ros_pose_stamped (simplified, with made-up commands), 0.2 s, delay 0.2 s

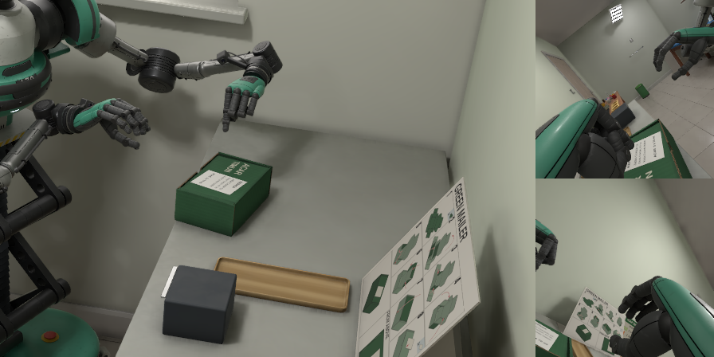R 403 37 177, 91 6 -41, 41 2 91, 31, tips 15 24 124, 21 70 126, 4 70 126, -13 71 122, -28 72 110. L 513 223 168, 7 -53 -85, -13 84 -53, 0, tips 21 -44 80, 17 -48 124, 6 -43 74, -10 -40 66, -22 -38 60. Base. Camera 1374 -1396 975, -37 81 -45, 88 47 11
right_pose: {position: {x: 0.4027, y: 0.0369, z: 0.1770}, orientation: {x: 0.577, y: 0.611, z: 0.396, w: 0.371}}
right_gripper: {position: 0.0313}
right_thumb: {thumb_x: 0.0150, thumb_y: 0.0236, thumb_z: 0.1245}
right_index: {index_x: 0.0207, index_y: 0.0699, index_z: 0.1255}
right_middle: {middle_x: 0.0041, middle_y: 0.0698, middle_z: 0.1256}
right_ring: {ring_x: -0.0128, ring_y: 0.0708, ring_z: 0.1218}
right_little: {little_x: -0.0276, little_y: 0.0722, little_z: 0.1095}
left_pose: {position: {x: 0.5129, y: 0.2229, z: 0.1676}, orientation: {x: -0.074, y: 0.958, z: -0.276, w: 0.015}}
left_gripper: {position: 0.0000}
left_thumb: {thumb_x: 0.0211, thumb_y: -0.0444, thumb_z: 0.0801}
left_index: {index_x: 0.0172, index_y: -0.0477, index_z: 0.1245}
left_middle: {middle_x: 0.0060, middle_y: -0.0435, middle_z: 0.0742}
left_ring: {ring_x: -0.0102, ring_y: -0.0403, ring_z: 0.0658}
left_little: {little_x: -0.0220, little_y: -0.0384, little_z: 0.0597}
base: {forward: 0.0000, left: 0.0000, turn_left: 0.000}

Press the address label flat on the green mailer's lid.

right_pose: {position: {x: 0.4030, y: 0.0368, z: 0.1769}, orientation: {x: 0.577, y: 0.610, z: 0.397, w: 0.371}}
right_gripper: {position: 0.0314}
right_thumb: {thumb_x: 0.0151, thumb_y: 0.0239, thumb_z: 0.1245}
right_index: {index_x: 0.0206, index_y: 0.0692, index_z: 0.1255}
right_middle: {middle_x: 0.0042, middle_y: 0.0694, middle_z: 0.1256}
right_ring: {ring_x: -0.0127, ring_y: 0.0704, ring_z: 0.1217}
right_little: {little_x: -0.0276, little_y: 0.0721, little_z: 0.1095}
left_pose: {position: {x: 0.5066, y: 0.2317, z: 0.1728}, orientation: {x: -0.073, y: 0.958, z: -0.276, w: 0.012}}
left_thumb: {thumb_x: 0.0219, thumb_y: -0.0453, thumb_z: 0.0807}
left_index: {index_x: 0.0168, index_y: -0.0479, index_z: 0.1248}
left_middle: {middle_x: 0.0060, middle_y: -0.0435, middle_z: 0.0741}
left_ring: {ring_x: -0.0102, ring_y: -0.0403, ring_z: 0.0657}
left_little: {little_x: -0.0216, little_y: -0.0385, little_z: 0.0602}
base: {forward: 0.0001, left: 0.0000, turn_left: 0.000}
